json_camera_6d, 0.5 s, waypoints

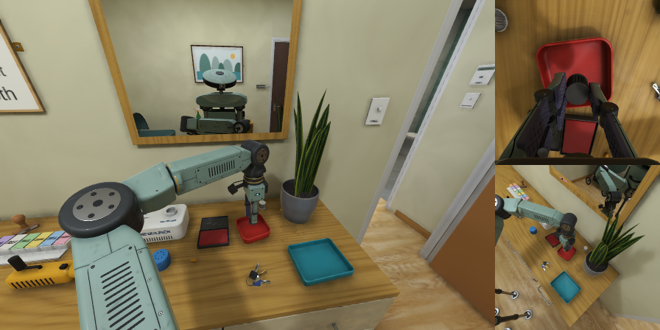R 19 184 606, 0 90 43, 26 42 -87, 28. Base. Camera 504, 0 -90 -43
{"arm": {"position": [0.019, 0.184, 0.606], "rotation": [0.966, -0.107, 0.234, 0.257, 0.416, -0.872], "gripper": 0.028}, "base": [0.000, 0.000, 0.000]}

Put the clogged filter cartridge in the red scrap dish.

{"arm": {"position": [0.019, 0.217, 0.623], "rotation": [0.966, -0.107, 0.234, 0.257, 0.415, -0.873], "gripper": 0.018}, "base": [0.000, 0.000, 0.000]}
